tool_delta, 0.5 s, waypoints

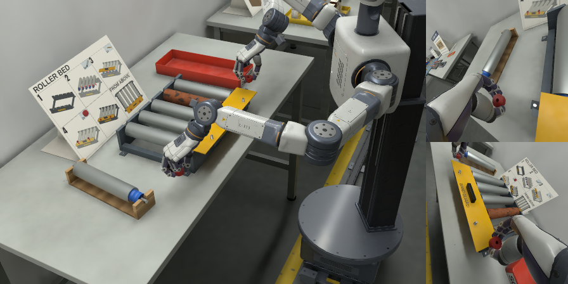R 83 890 1548, 0 100 -1, -97 0 -25, 23, tips 15 27 124, 23 64 125, 5 65 125, -10 43 56, -22 41 51. L -154 955 1122, 1 100 0, 96 -1 29, 23, tips 16 -27 124, 24 -65 125, 6 -66 124, -10 -43 56, -22 -41 51. Base. Camera 1032, -3 60 80, 100 5 0

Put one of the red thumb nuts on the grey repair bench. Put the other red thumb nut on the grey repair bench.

R475483501501499542485t501519494i498489497m501490496r500500500l501499501 L500500558500500500486t501488497i499507499m500505499r500500500l501501501 B500500500
